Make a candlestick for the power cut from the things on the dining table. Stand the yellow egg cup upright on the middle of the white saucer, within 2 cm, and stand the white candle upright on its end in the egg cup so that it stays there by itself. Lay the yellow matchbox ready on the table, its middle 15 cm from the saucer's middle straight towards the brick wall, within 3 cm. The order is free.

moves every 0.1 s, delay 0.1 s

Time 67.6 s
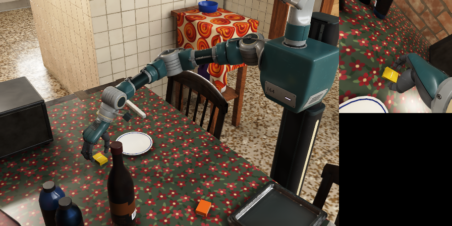C533 R433706499500600500427500432049t515515624i524579625m506579625r490540563l479539557e503652580

R500476519500504500500t500497500i500503500m500503500r500500502l500500502
R499481532500506500500t500493500i500506500m500506500r500500502
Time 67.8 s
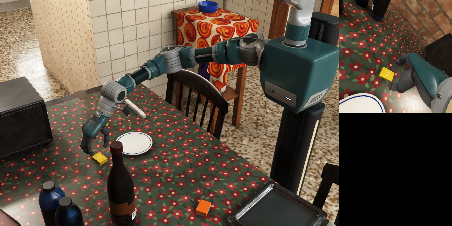C533 R432701502500600500426500433049t515515624i524579625m506579625r490540564l479539558e503650582

R497485543500508500500t500494500
R497488548501509500500
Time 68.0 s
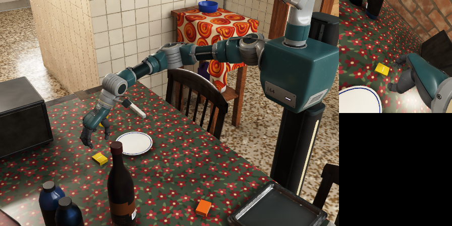C533 R432697510500600500422500437058t515511624i524583625m506583625r490540565l479539559e504648587

R497490548501509500500
R497491547500509500500
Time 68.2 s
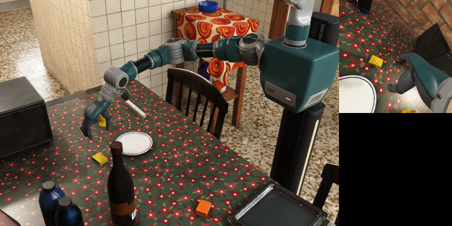C533 R431695521500600500418500443061t515509624i524585625m506585625r490540566l479539559e507645594

R497491547500509500500
R497490550500510500500
